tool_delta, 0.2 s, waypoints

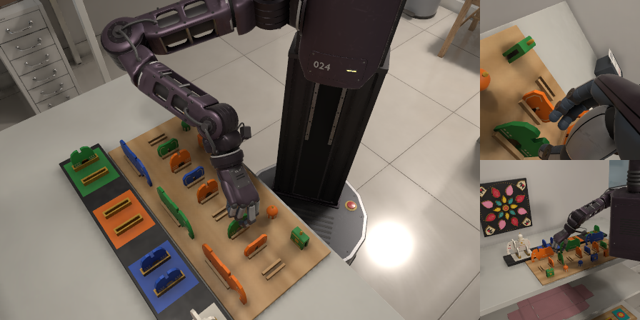R -7 670 384, -18 96 -19, 64 -3 -77, 24, tips 13 21 104, 20 58 106, 6 57 105, -9 33 56, -18 33 50. Base. Camera 1536, -1 79 62, 100 1 0

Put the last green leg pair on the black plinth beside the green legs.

R503500517499501500490t500505500i500494500m500495500r500500500l500500500 B500500500
